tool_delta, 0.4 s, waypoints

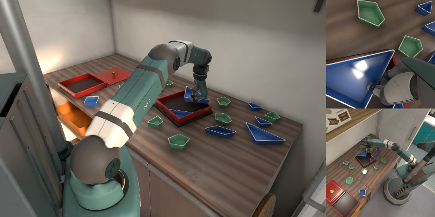R 153 560 925, -57 80 21, 73 61 -32, 0, tips 35 51 120, 22 50 123, 5 41 64. Base. Camera 640, 1 56 83, 100 -1 0

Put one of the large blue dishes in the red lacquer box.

R501516526500503502500t489510497i500496499m500500500 B500500500
